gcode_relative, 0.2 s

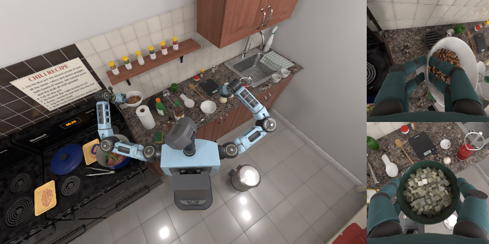R 537 -288 349, 58 0 -82, 0 -100 0, 104, tips 19 -59 132, 19 61 131, -19 57 132, -19 -55 132. L 509 488 345, 54 -21 -82, 19 -91 36, 0, tips 18 7 130, 19 -8 130, -19 -10 129, -19 4 129. Base. Camera -240 -14 1186, 53 5 -85, -1 -100 -7

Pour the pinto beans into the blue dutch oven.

T1 G91 G1 X0.0 Y-0.3 Z-0.1 A0.0 B0.0 C0.0 S88.6
T2 G91 G1 X7.3 Y-48.3 Z17.8 A-1.5 B-0.1 C-4.7 S0.0
